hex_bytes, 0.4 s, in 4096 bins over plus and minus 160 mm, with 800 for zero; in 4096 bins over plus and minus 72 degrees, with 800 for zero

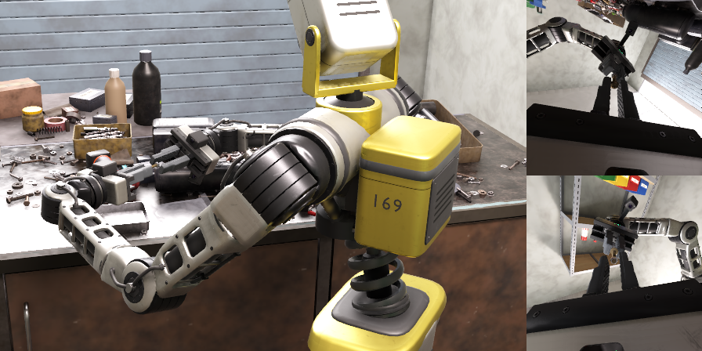R -194 604 1491, -60 0 -80, 70 48 -53, 17. L -225 604 1451, 61 0 79, -79 8 60, 12. Camera 1619, 1 39 92, 100 -3 0

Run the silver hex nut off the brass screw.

8038047F7807802A31FFF7FF7FE8077FA801A2FFFD
